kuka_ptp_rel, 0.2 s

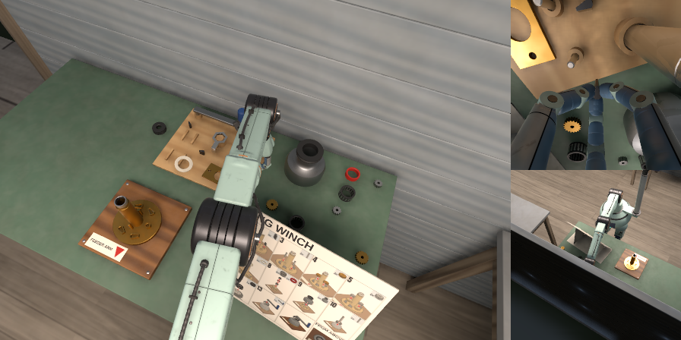R joints -12 71 30 -1 73 63, 684 152 65, 1 0 -100, 64 -77 0, 4, tips 0 -9 147, 10 7 147, -8 5 146. Torso joints 302. Base. Camera 209 -19 867, 48 18 -86, 40 -91 4

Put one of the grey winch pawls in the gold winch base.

PTP_REL {A1 -0.82, A2 -4.48, A3 3.56, A4 -0.57, A5 1.55, A6 -0.04}
GRIP(0.0)
